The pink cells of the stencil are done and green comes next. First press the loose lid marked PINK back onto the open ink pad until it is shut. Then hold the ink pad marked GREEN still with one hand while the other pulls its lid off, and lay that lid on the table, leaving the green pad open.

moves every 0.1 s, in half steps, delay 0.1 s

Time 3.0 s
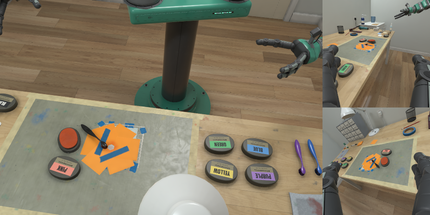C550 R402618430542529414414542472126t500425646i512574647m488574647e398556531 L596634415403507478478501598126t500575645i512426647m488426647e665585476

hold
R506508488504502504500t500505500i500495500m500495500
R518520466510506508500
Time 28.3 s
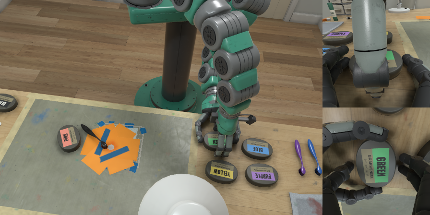C550 R558683369500600500500500400080t500451645i512548646m488548646e529590421 L558683370500522403401511503091t500554645i512446647m488446646e581610455

L496500500t500506500i500512500m500499500
L496500500i500512500
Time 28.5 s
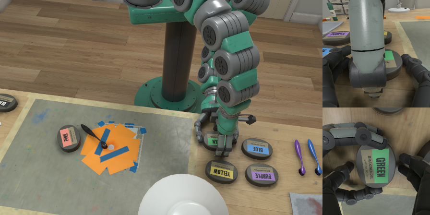C550 R558683369500600500500500400080t500451645i512548646m488548646e529590421 L558683370500523403401511503087t500553645i512453647m488444646e580610455

Rm500501501 L496500500t500497501i500504500m500507501
L496500500t500475499i500514498m500521500
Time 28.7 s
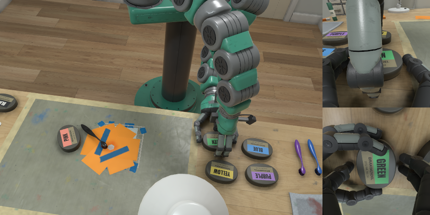C550 R558683369500600500500500400080t500451645i512548646m488548646e529590421 L557683370500522403401511503088t500558646i512460647m488444646e580610455

Lt500458494i500524495m500533498
L498500500t500457491i500527493m500538495
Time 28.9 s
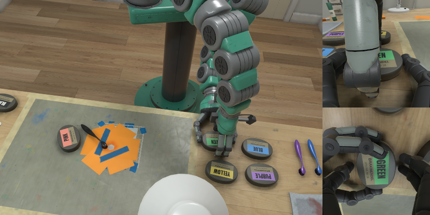C550 R558683369500600500500500400080t500451645i512548646m488548647e529590421 L557683370500523403401511503075t500550646i512470645m488444646e579610455

L498500500t500460491i500521494m500544494
Lt500462491i500512497m500551493
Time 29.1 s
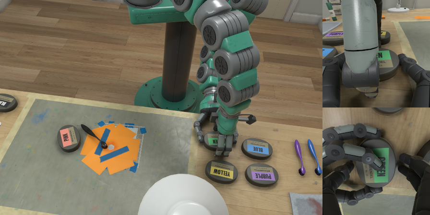C550 R558683369500600500500500400080t500451645i512548646m488548647e529590421 L557683370500523403401511503066t500545645i512483642m488441646e579610455

Lt500463490i500507499m500553492
Li500503500m500554492
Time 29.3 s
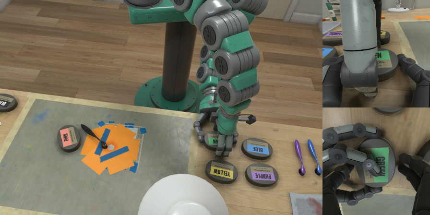C550 R558683369500600500500500400080t500451645i512548646m488548647e529590421 L556683370500523403401511503062t500544645i512490640m488440645e579610455

L500496500
L500494500
